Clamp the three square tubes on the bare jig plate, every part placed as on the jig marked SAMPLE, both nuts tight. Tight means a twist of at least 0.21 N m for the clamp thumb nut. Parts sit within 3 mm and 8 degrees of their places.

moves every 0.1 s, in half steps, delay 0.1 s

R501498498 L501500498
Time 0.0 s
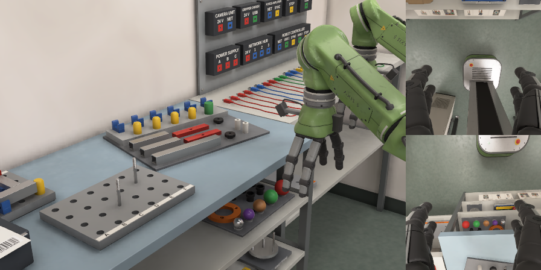C522 R598617575500600500436500423126t518426647i518574647m482574647r482426647e644578517 L553617488500600500564500577126t518574647i518426647m482426647r482574647e593581428

R501494498 L501494498
R501484498e500484500 L501482498e500484500
R502474499e500476500 L502474499e500476500
R502476499e498478501 L502478499e500478500
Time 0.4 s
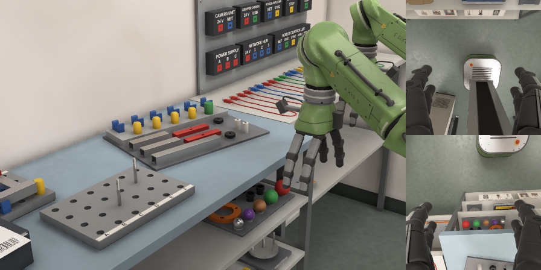C522 R598614575500600500436500423126t518426647i518574647m482574647r482426647e644575517 L553614488500600500564500577126t518574647i518426647m482426647r482574647e593578428

hold
R499498498
hold
L499498498
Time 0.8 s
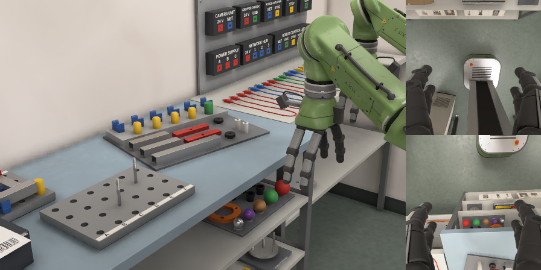C522 R598613575500600500436500423126t518426647i518574647m482574647r482426647e644574517 L553613488500600500564500577126t518574647i518426647m482426647r482574647e593576428

hold
B501500501
B503498506
B507495516
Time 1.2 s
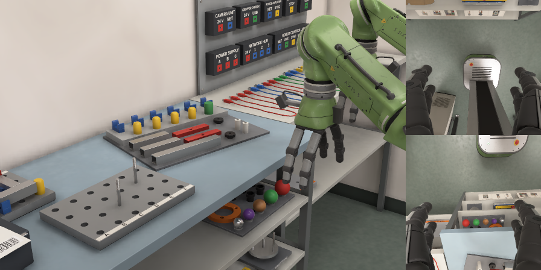C522 R597613575500600500437500423126t518426647i518574647m482574647r482426647e644574518 L552613488500600500563500577126t518574647i518426647m482426647r482574647e593576428

B513492526
B518489536
B523487545
B527485553
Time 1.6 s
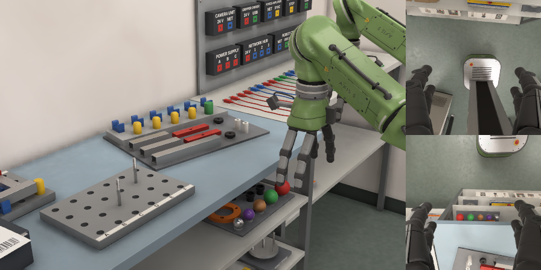C522 R582613577500600500445500417126t518426647i518574647m482574647r482426647e634574526 L546613486500600500555500583126t518574647i518426647m482426647r482574647e592576431

B531483561
B533481567
B536480573
B539479576
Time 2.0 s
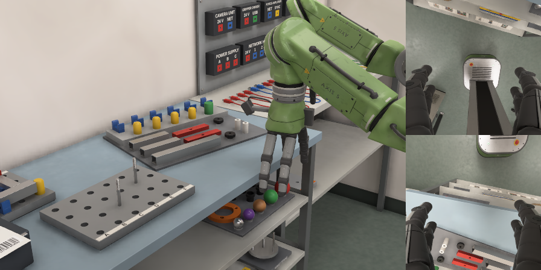C522 R552613578500600500462500407126t518426647i518574647m482574647r482426647e612574537 L534613482500600500538500593126t518574647i518426647m482426647r482574647e590576436

B541478580
B541478581
B541478581
B541478580
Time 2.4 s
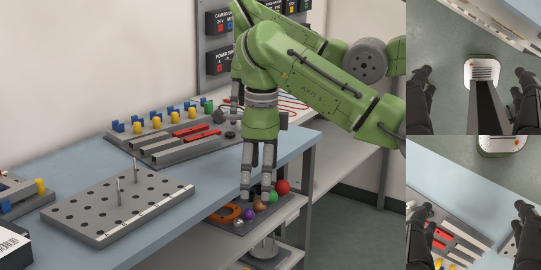C522 R515613571500600500486500401126t518426647i518574647m482574647r482426647e584574546 L521613474500600500515500599126t518574647i518426647m482426647r482574647e587576443

B539478578
B537480575
B535481570
B532482563
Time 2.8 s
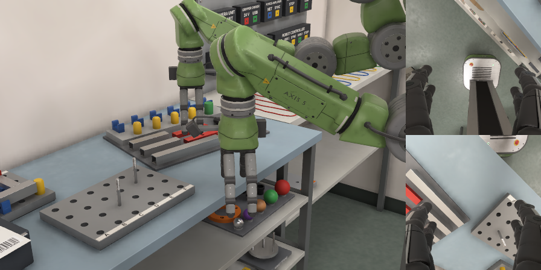C522 R483613557500600500508500400126t518426647i518574647m482574647r482426647e556574547 L511613463500600500492500600126t518574647i518426647m482426647r482574647e582576447

B529484557
B525486549
B520488540
B515491530
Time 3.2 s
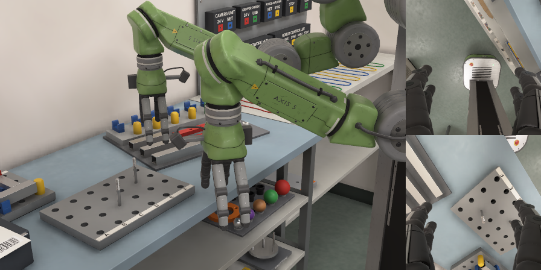C522 R464613543500600500523500403126t518426647i518574647m482574647r482426647e538574545 L505613455500600500477500597126t518574647i518426647m482426647r482574647e578576450

B510494521
B505497511
hold
hold
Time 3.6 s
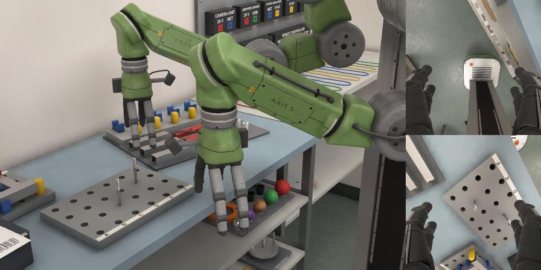C522 R460613539500600500527500404126t518426647i518574647m482574647r482426647e533574544 L505613452500600500473500596126t518574647i518426647m482426647r482574647e578576450

hold
hold
hold
R493492519500498500500t500503500i500497500m500497500r500503500
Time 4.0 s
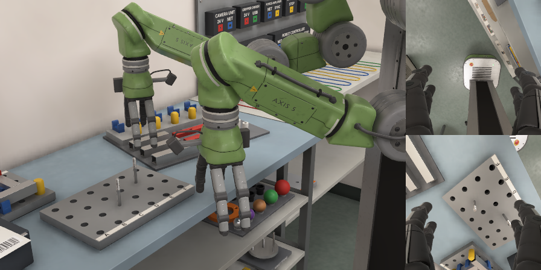C522 R460613539500600500527500404126t518426647i518574647m482574647r482426647e533574544 L505613452500600500473500596126t518574647i518426647m482426647r482574647e577576450

R484482540501496502500t500509500i500491500m500491500r500509500e484494509
R478484558499492502500t500512500i500488500m500488500r500512500e477496515
R473492569499492502500t500510500i500489500m500489500r500511500
R471496576499492504500t500507500i500489500m500489500r500511500
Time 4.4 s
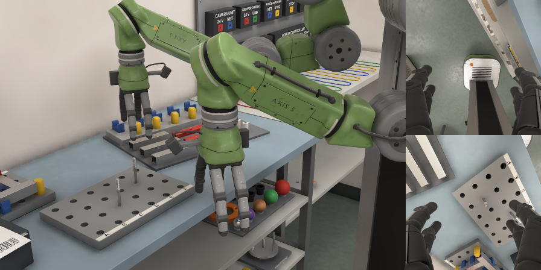C522 R455610550499600499531500405108t518438647i518562647m482562647r482438647e528572547 L505613452500600500473500596126t518574647i518426647m482426647r482574647e577576450

R471498576499490504500t500506500i500489500m500489500r500511500
R471500576501490504500t500505500i500489500m500489500r500511500
R473498576501490504500t500506500i500489500m500489500r500511500
R477496577499490504500t500507500i500489500m500489500r500511500
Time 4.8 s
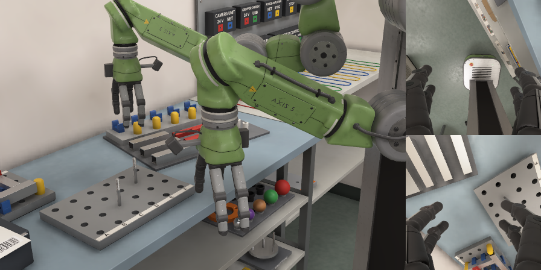C522 R448610567497600498538499408088t518445647i518549647m482549647r482451647e522571552 L505613452500600500473500596126t518574647i518426647m482426647r482574647e577576450

R480498578499490504500t500508500i500489500m500489500r500511500e475488532
R484498579499490504500t500509500i500489500m500489500r500511500e478486533
R486498578499490504500t500509500i500488500m500488500r500512500
R490498579502488506500t500509500i500489500m500489500r500511500
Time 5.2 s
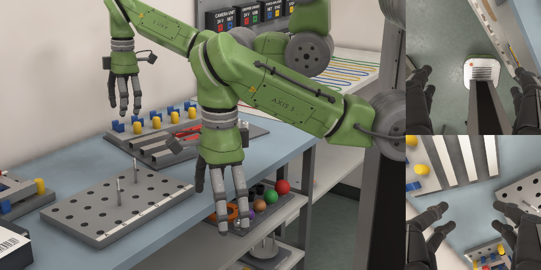C522 R444610584495600496545499411064t518456647i518536647m482536647r482464647e517569560 L505613452500600500473500596126t518574647i518426647m482426647r482574647e577576450

R495498580502488506500t500509500i500494500m500494500r500506500
R503498580499488504500t500511500i500496500m500495500r500504500
R509496580499488504500t500504499i500498499m500498499r500502499
R517496578499488504500t500508498i500485496m500485496r500515496
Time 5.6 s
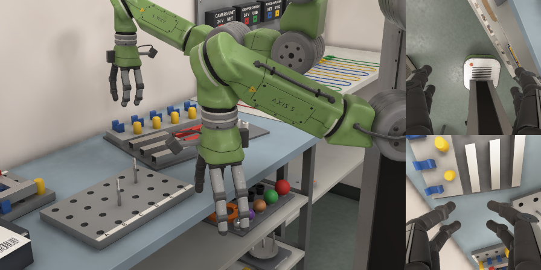C522 R444610601493600495554499416046t518467647i518529647m482529647r482471647e514566568 L505613452500600500473500596126t518574647i518426647m482426647r482574647e577576450

R525498576499488504500t500503500i500499500m500499500r500501500
R533498574499488504500t500506500i500493499m500493499r500507499
R538498571499488504500t500502501i500506502m500506502r500494502
R546498568499490504500r500496501
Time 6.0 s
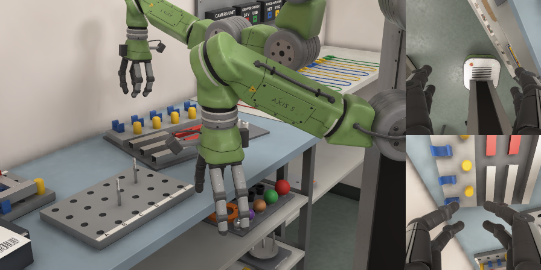C522 R450610618491599492561500421035t518472646i518523646m482523646r482477646e516565576 L505613452500600500473500596126t518574647i518426647m482426647r482574647e577576450

R551498565499490502500i500505501
R556500560499488502500m500503500
R561502556499488502500
R564504553499490502500
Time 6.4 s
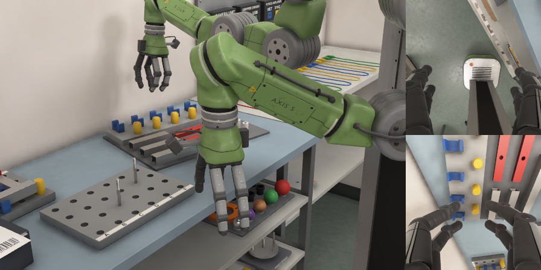C522 R462611631489599490568500426040t518472647i518528647m482528647r482473647e520563582 L505613452500600500473500596126t518574647i518426647m482426647r482574647e577576450

R564504551499490502500
R567506548499490502500
R568506546501490502500
R570512543498490501500
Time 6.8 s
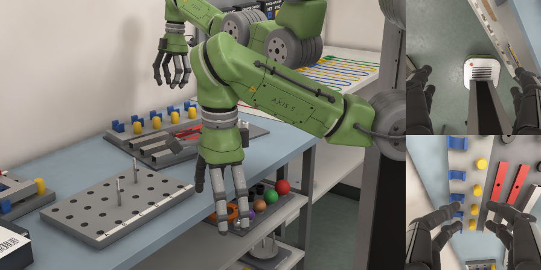C522 R475613642488599488573500432040t518472647i518528647m482528647r482473647e527563587 L505613452500600500473500596126t518574647i518426647m482426647r482574647e577576450

R570514543498490501500
R569518541499492502500
R566522538499492502500
R561532533500492500500
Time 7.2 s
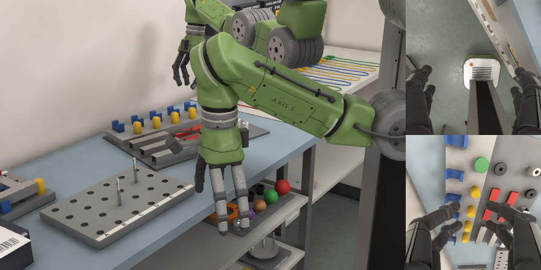C522 R490617651488598485577500437040t518472647i518528647m482528647r482473647e532563591 L505613452500600500473500596126t518574647i518426647m482426647r482574647e577576450

R552540530500494500500
R534542518500496500500
R519538507
R506522500
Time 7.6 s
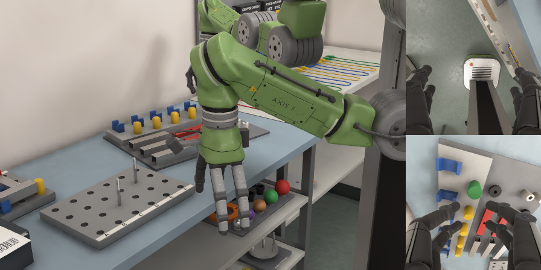C522 R498626655488598484580500440040t518472647i518528647m482528647r482473647e535566594 L505613452500600500473500596126t518574647i518426647m482426647r482574647e577576450

hold
R501498498
hold
hold
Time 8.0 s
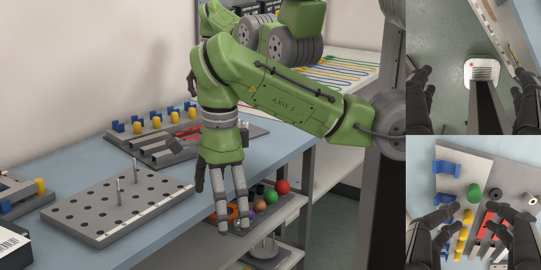C522 R498627655488598484580500439040t518472647i518528647m482528647r482473647e535567594 L505613452500600500473500596126t518574647i518426647m482426647r482574647e577576450

hold
R504496499
hold
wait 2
R503514497
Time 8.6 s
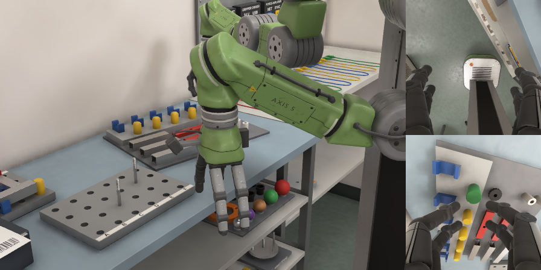C522 R498627655488598484580500439040t518472647i518528647m482528647r482473647e535566594 L505613452500600500473500596126t518574647i518426647m482426647r482574647e577576450

R505530496
R503538497
R501538498501500502500
R501532498
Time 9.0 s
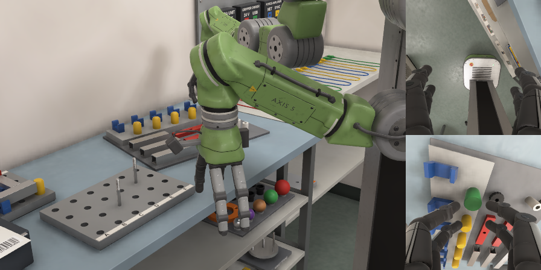C522 R498634655488598484580500440040t518472647i518528647m482528647r482473647e535570594 L505613452500600500473500596126t518574647i518426647m482426647r482574647e577576450

R503522497
R502510499500500500500
R501502498
hold
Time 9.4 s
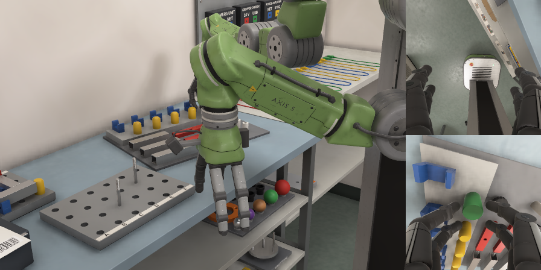C522 R498638655488598484580500440040t518472647i518528647m482528647r482473647e535572594 L505613452500600500473500596126t518574647i518426647m482426647r482574647e577576450

hold
Rt500503500i500497500m500497500r500503500
Rt500505500i500494500m500495500r500506500
Rt500505500m500495500
Rt500505500i500494500m500495500r500506500
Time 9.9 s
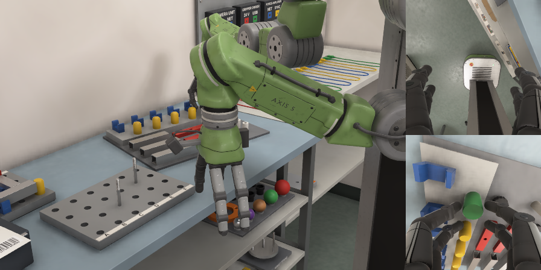C522 R498637655488598484580500440031t518476647i518523647m482524647r482477647e535572594 L505613452500600500473500596126t518574647i518426647m482426647r482574647e577576450

Rt500505500i500495500m500495500r500504500
Rt500503499i500495499m500496499r500505499
Rt500515494i500478491m500479492r500521491
Rt500525488i500464481m500467483r500534482
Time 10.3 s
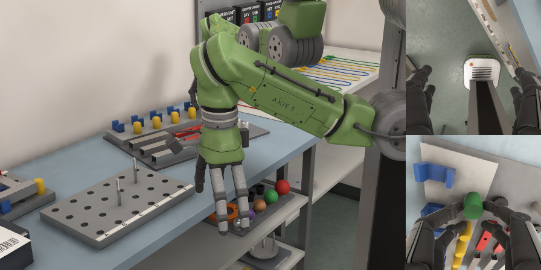C522 R498637655488598484580500440025t518479646i518520647m482516645r482485645e535572594 L505613452500600500473500596126t518574647i518426647m482426647r482574647e577576450

R502496499t500525488i500464481m500470484r500530483
R502482499t500524489i500466483m500483491r500517491
R501466498t500521492i500470486m500487494r500512494
R496452493500498500500t500518493i500473488m500489496r500510496
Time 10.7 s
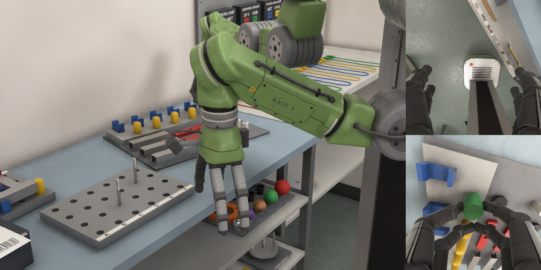C522 R498634655488598484580500440023t518480646i518520646m482506641r482496641e535570593 L505613452500600500473500596126t518574647i518426647m482426647r482574647e577576450

R486444485t500517494i500475490m500491497r500508497
R465444472500494500500t500515495i500478492m500494498r500506498
R447450456500490500500t500513496i500481493m500496499r500504499
R428460441500488500500t500511497i500484495m500499500r500501500
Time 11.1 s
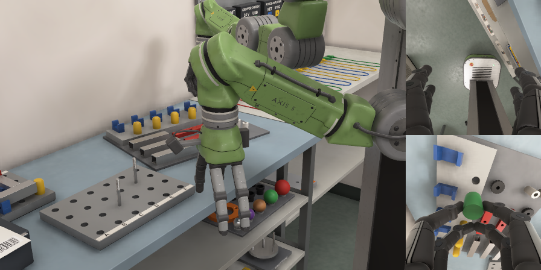C522 R491623649489598484582500443024t518480646i518520646m482507642r482495642e533566590 L505613452500600500473500596126t518574647i518426647m482426647r482574647e577576450

R417468431498486501500t500508497i500487496m500503501r500498501e466486474
R413476424498484501500t500507498i500490497m500505501r500495502e464486473
R415480422500484500500t500505498i500492498m500506502r500494502
R417486417500484500500t500504499i500494498m500506502r500493502
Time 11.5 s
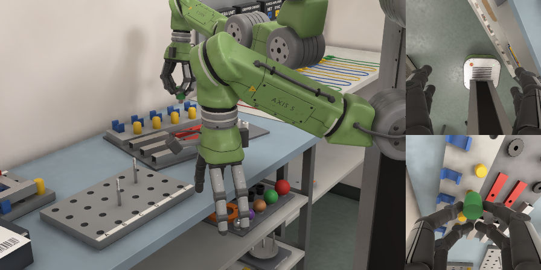C522 R472618634491598483588500453025t518479647i518520647m482511644r482491644e525564584 L505613452500600500473500596126t518574647i518426647m482426647r482574647e577576450

R418488412498484501500i500494499m500505502
R425492408498484501500t500506498i500492497m500501500r500499500
R434492402499482502500t500508498i500489497m500497499r500504499
R445496395499480502500t500509497i500487496m500494498r500506498
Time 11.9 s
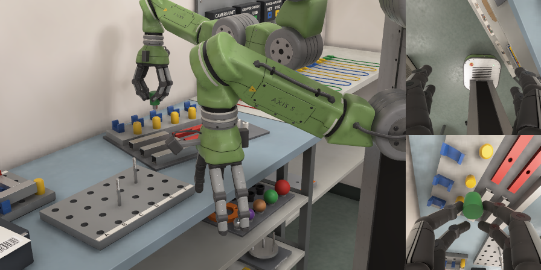C522 R455617614493598481593499464025t518479647i518520647m482514645r482488644e518565577 L505613452500600500473500596126t518574647i518426647m482426647r482574647e577576450

R454496390501480502500t500510497i500486496m500494498r500506498
R467496385500482500500t500509497i500487496m500497499r500502499
R481498383498482501500t500507498i500490497m500502501r500498501
R496498379498480501500t500505498i500492498m500505502r500495502
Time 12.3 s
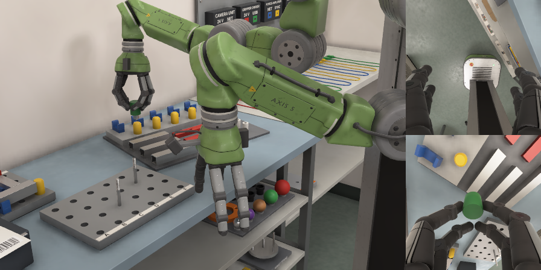C522 R447616590496598481598500478025t518479647i518520647m482510643r482492643e517567566 L505613452500600500473500596126t518574647i518426647m482426647r482574647e577576450

R507498380498480501500i500494498m500506502r500494502
R518498381498482501500t500504499i500495499m500505502r500495502
R528498383498482501500m500504501
R537498384498482501500t500507498i500490497m500498499r500502499e538526457
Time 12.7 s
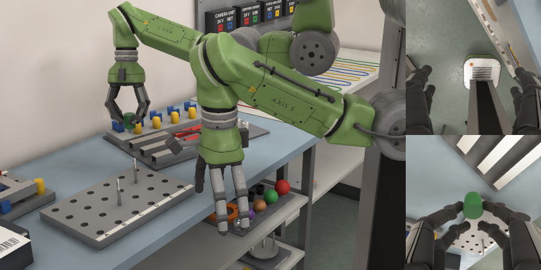C522 R449616564498598481600500492026t518479647i518521647m482516646r482486645e523570555 L505613452500600500473500596126t518574647i518426647m482426647r482574647e577576450

R541500385499484498500i500489496m500496498r500504498e539528460
R546504388499484498500t500506498i500491497m500497499r500502499e538532465 Le498500501
R549508389498484499500m500500499e540530471 Le500496500
R548518396498486499500m500501500
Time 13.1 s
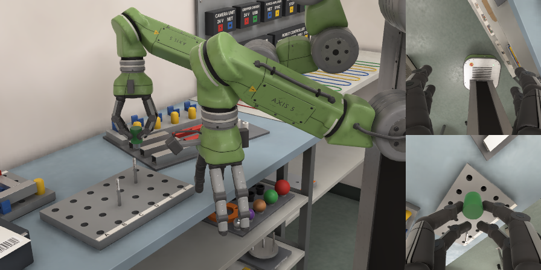C522 R458617540500598481600500504025t518479647i518520647m482513644r482489644e532577547 L505613452500600500473500596126t518574647i518426647m482426647r482574647e577576450

R545528407498486499500
R536546432498490499500
R521556463t500507498i500490497m500499500r500501500e521526494
R510554485498498501500e514522498
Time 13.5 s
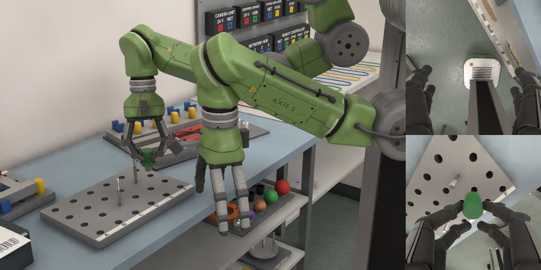C522 R465626525502598480599500511025t518479647i518520647m482514644r482489644e539583544 L505613452500600500473500596126t518574647i518426647m482426647r482574647e577576450

R505544496
R502524501t500506498i500491497r500499500
Ri500492497m500501500
Ri500493498m500502501r500498501
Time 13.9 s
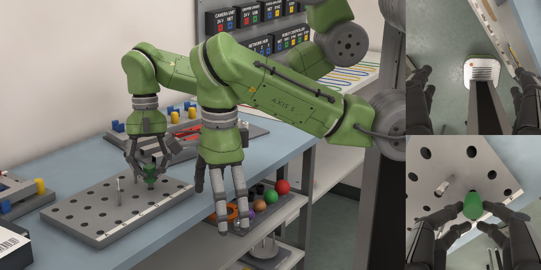C522 R466633524502598480599500512025t518479647i518520647m482513644r482489644e540586544 L505613452500600500473500596126t518574647i518426647m482426647r482574647e577576450

Rt500505499
Rt500506498i500491497m500499500r500501500
R501500502
R501504502m500500499r500500499
R502506501t500505498i500493498m500502500r500499500
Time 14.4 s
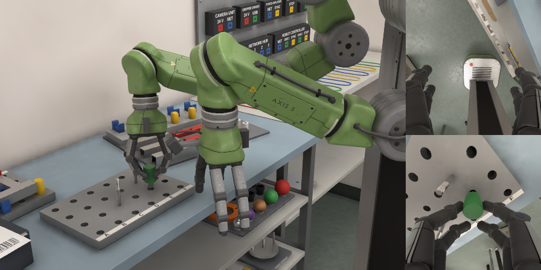C522 R466633525502598480599500512025t518479647i518520647m482513645r482489645e540586544 L505613452500600500473500596126t518574647i518426647m482426647r482574647e577576450

R502508499
R502518499t500507498i500490497m500499500r500501500
R502524499t500510497i500486495m500494498r500506498
R502516499t500513495i500482493m500489496r500510496
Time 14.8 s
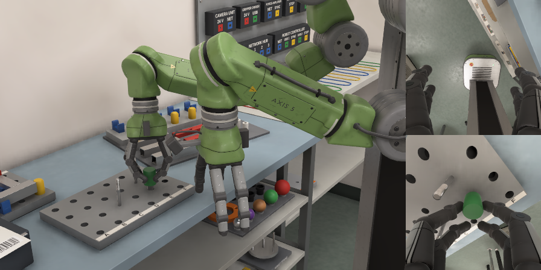C522 R466636525502598480599500511025t518479647i518520647m482514644r482488644e540587544 L505613452500600500473500596126t518574647i518426647m482426647r482574647e577576450

Rt500512496i500482494m500492497r500508497
R502498501t500510496i500485495m500498499r500502499
Rt500508497i500488496m500503501r500497501
Rt500506498i500491497m500505502r500495502
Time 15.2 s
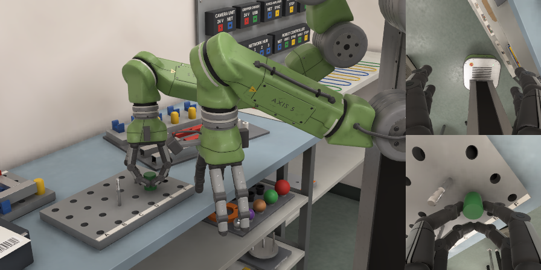C522 R466638525502598480599500512024t518480647i518520647m482508642r482494642e540588544 L505613452500600500473500596126t518574647i518426647m482426647r482574647e577576450

Rt500505499i500492498m500506503r500494503
Rt500503499i500496499m500501501r500499501
Rt500501500i500499500m500497499r500503499
Rt500500499i500501500m500497498r500503498
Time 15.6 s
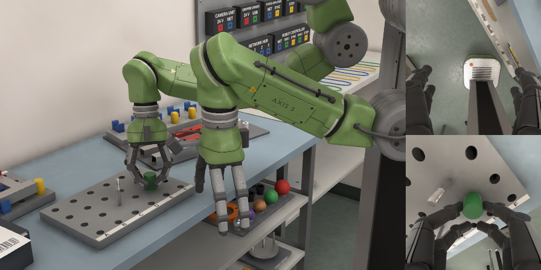C522 R466638525502598480599500512026t518479647i518521647m482512644r482490645e540588544 L505613452500600500473500596126t518574647i518426647m482426647r482574647e577576450

Rt500499500i500501500m500499499r500501499
Rt500498499i500502499m500502499r500498499
Rt500497500i500502500m500503500r500497500
Rt500494500i500505500m500511502r500487502
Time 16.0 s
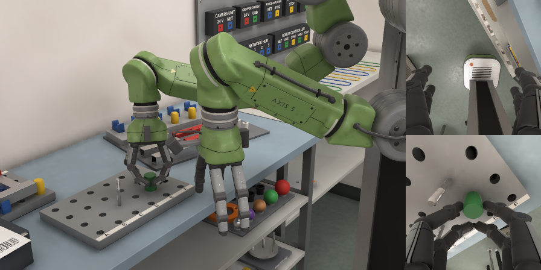C522 R466638525502598480599500511030t518477646i518523647m482511643r482491643e540588544 L505613452500600500473500596126t518574647i518426647m482426647r482574647e577576450

Rt500496500i500504500m500512503r500486503
Rt500498500m500512503r500487503
Rr500492502
R502490499t500501500m500504501r500495501
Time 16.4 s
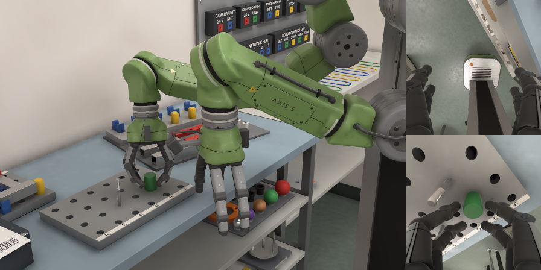C522 R466638525502598480599500511038t518473646i518527647m482523646r482477646e540588544 L505613452500600500473500596126t518574647i518426647m482426647r482574647e577576450

R502474499m500503501
R502456499
R502442499
R498436515502504499500
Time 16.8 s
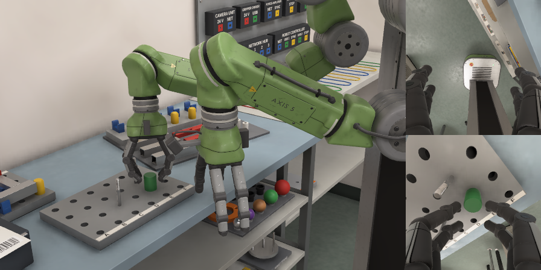C522 R466631525502598480599501511037t518473647i518527647m482526647r482474646e540584544 L505613452500600500473500596126t518574647i518426647m482426647r482574647e577576450

R490440540502514499500
R481452569502524499500
R474466594504532499500
R472480609504536499500
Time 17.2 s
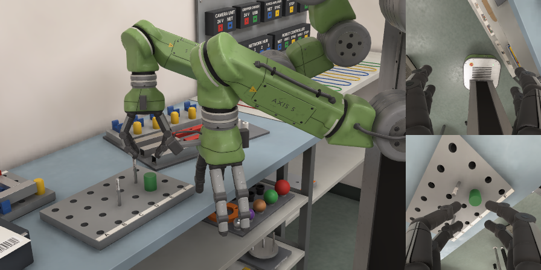C522 R463620535499598481600500499037t518474647i518527647m482527647r482474646e536579546 L505613452500600500473500596126t518574647i518426647m482426647r482574647e577576450

R474490617506538498500
R478494618506542498500
R482496619506544498500
R491498619508544498500
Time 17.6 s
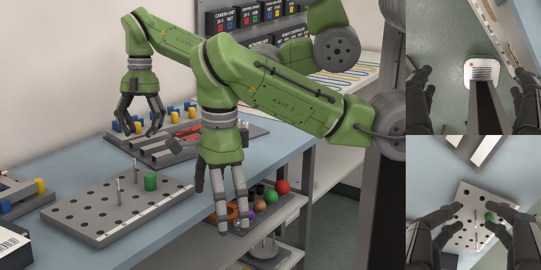C522 R457618561496599484595499469037t518474647i518527647m482527647r482474646e531577553 L505613452500600500473500596126t518574647i518426647m482426647r482574647e577576450

R501500620508546498500
R514500621508550498500
R528500617508552498500
R544500610507552496500
